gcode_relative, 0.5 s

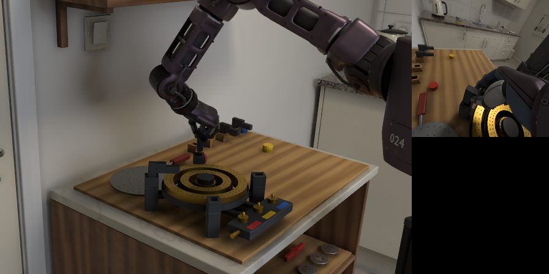R 246 -524 158, -14 -40 -91, -95 32 1, 9, tips 13 29 105, 20 50 105, 5 50 105, -8 35 47, -18 35 43. Base. Camera 846 595 613, -45 -82 -34, -88 46 5

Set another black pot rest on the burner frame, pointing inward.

G91 G1 X1.4 Y2.2 Z-1.4 A-0.3 B-0.2 C-0.2 S0.0
